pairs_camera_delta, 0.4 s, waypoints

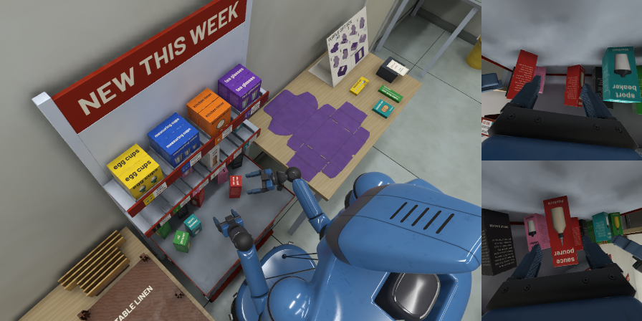R 41 116 1502, -93 22 30, 5 88 -48, 79. L -76 258 1401, -39 -27 88, -89 34 -29, 79. Base. Camera 2160, 7 -48 -87

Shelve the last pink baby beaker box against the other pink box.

R: position x=-75 y=+19 z=+25 rotation rx=+0.0 ry=-0.2 rz=-0.3 | base forward=+0 left=+0 turn_left=+0.0
